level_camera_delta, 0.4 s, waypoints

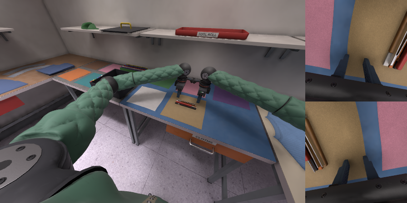R 344 493 587, 0 100 0, 45 0 89, 35. L 210 493 653, 0 100 0, -45 0 -89, 36. Base. Camera 1267, 0 66 76, 100 0 0

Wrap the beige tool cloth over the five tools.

R499503498500500500490 L500501498500500500487 B500500500
